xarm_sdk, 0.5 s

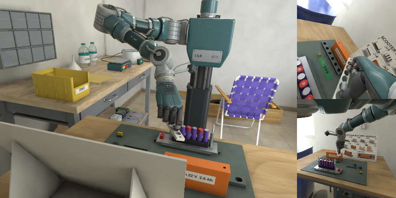R 530 -58 946, -1 -2 -100, 87 49 -2, 24, tips 16 20 107, 17 73 108, 6 45 63, -10 43 56, -22 42 51. Base. Camera 1102 28 1250, -90 -26 -35, -29 96 4
arm.set_servo_cartesian([530.0, -58.3, 946.4, -179.1, 0.9, 119.5])
arm.set_gripper_position(216)
arm.move_thumb(16.3, 19.6, 107.0)
arm.move_index(16.5, 72.7, 107.9)
arm.move_middle(6.1, 45.3, 62.7)
arm.move_ring(-9.9, 43.0, 56.4)
arm.move_little(-21.8, 41.8, 51.1)
base.move(0.0, 0.0, 0.0)

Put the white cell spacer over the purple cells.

arm.set_servo_cartesian([497.3, -37.6, 949.8, -179.2, -3.7, 139.9])
arm.set_gripper_position(83)
arm.move_thumb(16.2, 26.5, 105.0)
arm.move_index(17.5, 65.8, 105.6)
arm.move_middle(6.1, 45.3, 62.6)
arm.move_ring(-10.2, 42.4, 56.9)
arm.move_little(-21.5, 41.8, 51.1)
base.move(0.1, -0.2, 0.0)
